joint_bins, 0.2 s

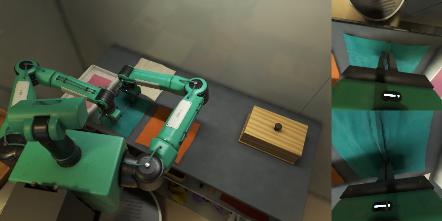R joints 90 23 -101 98 -91 79 -84, 564 -39 13, 0 0 -100, 36 93 0, 2. L joints 90 23 -102 122 83 -80 79, 404 23 13, 0 -1 -100, 36 93 -1, 8. Torso joints 534. Base. Camera -203 -361 1132, 54 9 -84, 16 -99 -1

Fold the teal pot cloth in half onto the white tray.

128 128 128 128 128 128 128 6 128 128 128 128 128 128 128 20 128 128 128 128
